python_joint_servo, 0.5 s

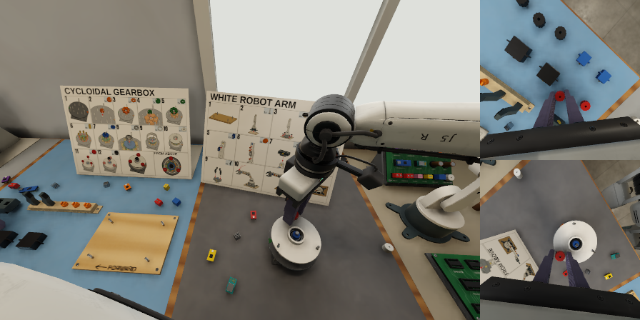R joints 103 18 -103 102 -79 79 -158, 406 -29 94, 0 0 -100, -86 50 0, 31. L joints 90 112 -104 70 95 -78 21, 156 748 16, 0 0 -100, -89 45 0, 24. Torso joints 319. Base. Head 18 44. Camera 148 25 492, 69 22 -69, 31 -95 0
right.servo_j([1.800, 0.310, -1.798, 1.778, -1.386, 1.379, -2.758])
right.gripper.move(0.031)
left.servo_j([1.572, 1.948, -1.807, 1.216, 1.655, -1.354, 0.358])
left.gripper.move(0.024)
torso.move(0.319)
base.move(0.000, 0.000, 0.000)
head.move(0.313, 0.760)

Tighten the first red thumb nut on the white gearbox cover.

right.servo_j([1.814, 0.307, -1.815, 1.779, -1.373, 1.364, -2.764])
right.gripper.move(0.000)
left.servo_j([1.572, 1.949, -1.806, 1.217, 1.655, -1.355, 0.358])
left.gripper.move(0.001)
head.move(0.311, 0.760)
